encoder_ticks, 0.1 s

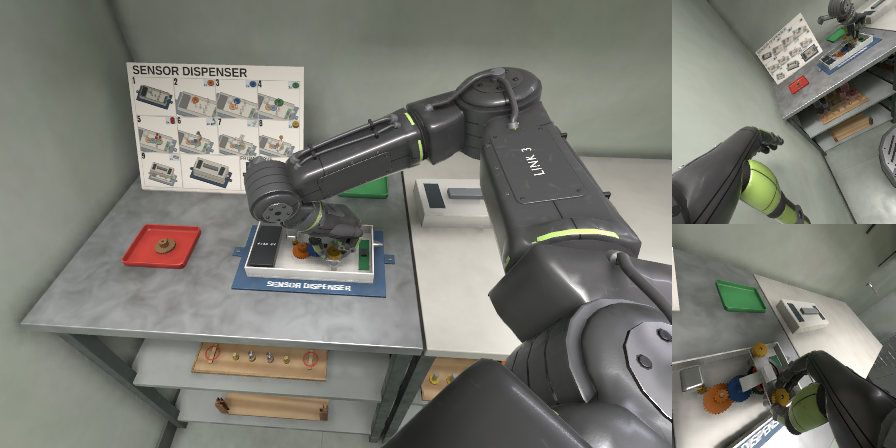R joints 97 44 -110 114 77 -108 162, 413 -276 874, 1 1 -100, -6 -100 -1, 19, tips 16 30 124, 24 63 125, 6 65 125, -10 43 56, -22 42 51. L joints -19 69 70 122 106 -106 -8, 269 415 1075, 0 0 -100, -85 53 0, 96, tips 15 12 123, 21 -106 124, 4 -106 125, -13 -107 122, -28 -104 102. Torso joints 372. Base. Head -36 45. Camera 88 -47 1343, 57 -41 -71, -59 -81 0
3155,2554,791,3340,2922,817,3890,19,16,30,124,24,63,125,6,65,125,-10,43,56,-22,42,51,1836,2831,2849,3435,3258,837,1962,96,15,12,123,21,-106,124,4,-106,125,-13,-107,122,-28,-104,102,372,0,0,2048,1639,2562

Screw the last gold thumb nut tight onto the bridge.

3194,2560,738,3379,2889,861,3830,21,16,28,124,24,65,125,7,67,125,-10,42,57,-22,41,52,1835,2829,2849,3437,3257,838,1961,96,15,12,123,21,-106,124,4,-106,125,-13,-107,122,-28,-104,102,373,0,0,2048,1640,2561
